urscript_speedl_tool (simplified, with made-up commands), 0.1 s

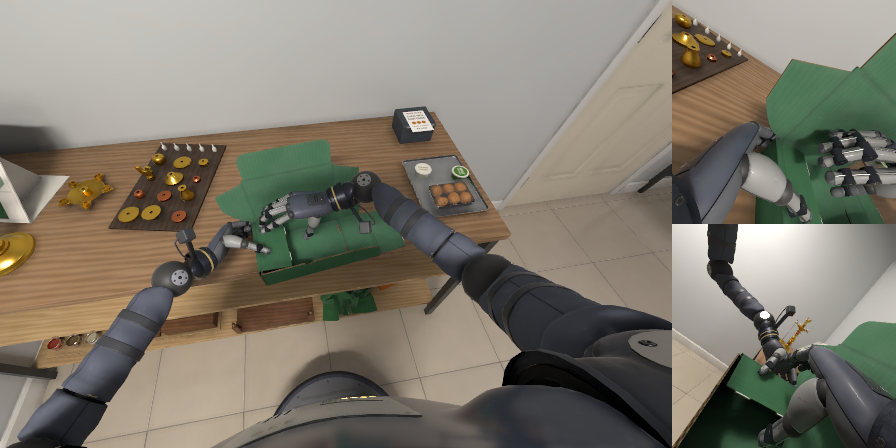R -122 562 367, -57 81 -14, -79 -59 -18, 96, tips 16 -12 123, 21 106 124, 4 106 125, -13 107 122, -28 104 102. L -190 594 381, 89 36 28, 36 -18 -92, 96, tips 18 13 122, 21 -99 126, 4 -107 126, -12 -107 122, -28 -104 102. Base. Head -10 55. Camera 1461, 0 82 57, 100 0 0

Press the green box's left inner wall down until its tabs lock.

right: speedl(in_tool([0.000, 0.000, 0.000, 0.00, 0.00, 0.00]), a=5)
right: rq_move(0)
right: set_thumb([0.000, 0.000, 0.000])
right: set_index([0.000, 0.000, 0.000])
right: set_middle([0.000, 0.000, 0.000])
right: set_ring([0.000, 0.000, 0.000])
right: set_little([0.000, 0.000, 0.000])
left: speedl(in_tool([0.000, 0.000, 0.000, 0.00, 0.00, 0.00]), a=5)
left: rq_move(29)
left: set_thumb([0.000, 0.000, 0.000])
left: set_index([-0.004, -0.013, -0.007])
left: set_middle([0.000, 0.000, 0.000])
left: set_ring([0.000, 0.000, 0.000])
left: set_little([0.000, 0.000, 0.000])
set_base([0.000, 0.000, 0.00])
set_head([0.00, 0.00])
